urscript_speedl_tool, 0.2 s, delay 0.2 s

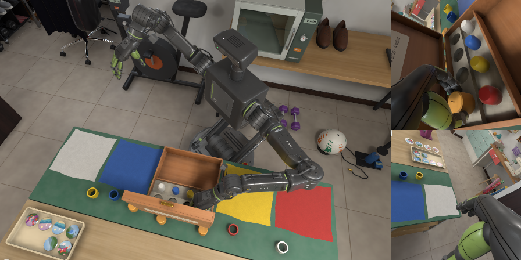R -261 695 741, 0 100 0, -81 0 -59, 96, tips 15 -12 123, 21 106 124, 4 106 125, -13 107 122, -28 104 102. L 43 1026 261, 0 97 -24, 100 1 2, 33, tips 16 -22 124, 24 -69 125, 7 -70 125, -10 -43 56, -22 -42 51. Base. Camera 1864, 1 84 54, 100 -1 0

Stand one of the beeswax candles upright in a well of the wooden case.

speedl(in_tool([0.000, 0.000, 0.000, 0.00, 0.00, 0.00]), a=5) # right
rq_move(0) # right
set_thumb([0.000, 0.000, 0.000]) # right
set_index([0.000, 0.000, 0.000]) # right
set_middle([0.000, 0.000, 0.000]) # right
set_ring([0.000, 0.000, 0.000]) # right
set_little([0.000, 0.000, 0.000]) # right
speedl(in_tool([0.000, 0.000, 0.000, 0.00, 0.00, 0.00]), a=5) # left
rq_move(206) # left
set_thumb([0.003, 0.016, 0.005]) # left
set_index([0.001, -0.009, 0.002]) # left
set_middle([0.001, -0.011, 0.004]) # left
set_ring([0.000, 0.000, 0.000]) # left
set_little([0.000, 0.000, 0.000]) # left
set_base([0.000, 0.000, 0.00])
